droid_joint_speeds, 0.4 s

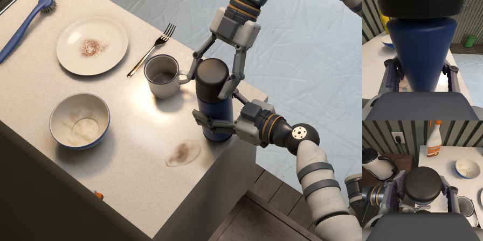R joints 142 41 97 83 -68 -68 2, 522 -102 253, 53 58 -62, 74 -68 0, 72. L joints 129 20 82 107 -149 -44 85, 523 -118 130, 73 -63 -25, -65 -76 0, 72. Torso joints 398. Camera 553 485 1204, 3 -47 -88, -99 11 -10

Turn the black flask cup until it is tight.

[0.49, -0.26, -0.47, 0.38, -0.79, -0.17, 1.75, 0.48, 0.01, 0.00, 0.00, 0.00, 0.01, 0.00, 0.00, 0.48, -0.002]
